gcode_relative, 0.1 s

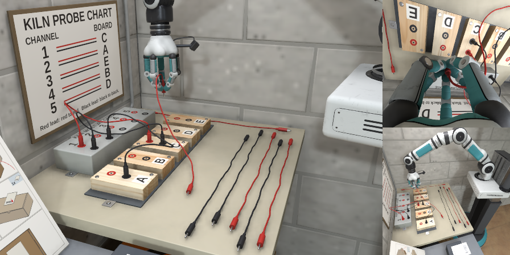R 676 11 170, -9 9 -99, 50 86 3, 6, tips 0 -11 144, 11 -5 144, 6 11 144, -7 8 144, -9 -4 142. Base. Camera 34 858 468, 50 -78 -38, -84 -54 0

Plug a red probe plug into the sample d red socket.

G91 G1 X1.4 Y1.6 Z-20.0 A0.0 B-0.1 C-0.8 S0.0
M100 (thumb) 0.0 -1.7 1.0
M100 (index) 2.3 -1.0 2.0
M100 (middle) 1.4 2.0 2.0
M100 (ring) -1.5 2.4 2.5
M100 (little) -2.3 -0.9 1.5
